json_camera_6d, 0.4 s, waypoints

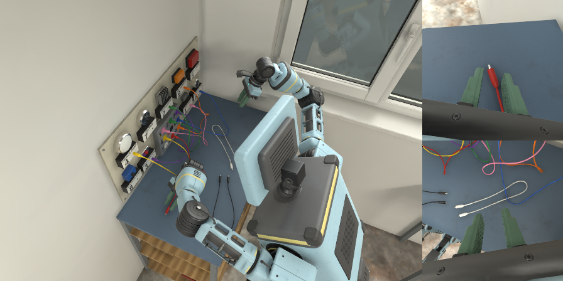R 141 -183 1408, -44 62 65, -19 -77 61, 28. L -186 292 1346, -52 82 23, -69 -56 45, 28. Base. Camera 1279, 1 -63 -78
{"right": {"position": [0.141, -0.183, 1.408], "rotation": [-0.879, -0.146, -0.454, -0.188, -0.770, 0.610], "gripper": 0.028}, "left": {"position": [-0.186, 0.292, 1.346], "rotation": [-0.502, -0.078, -0.861, -0.690, -0.565, 0.453], "gripper": 0.028}, "base": [0.000, 0.000, 0.000]}

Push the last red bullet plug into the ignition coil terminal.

{"right": {"position": [0.141, -0.183, 1.409], "rotation": [-0.878, -0.148, -0.455, -0.183, -0.775, 0.605], "gripper": 0.028}, "left": {"position": [-0.192, 0.297, 1.351], "rotation": [-0.505, -0.078, -0.860, -0.687, -0.567, 0.455], "gripper": 0.028}, "base": [0.000, 0.000, 0.000]}
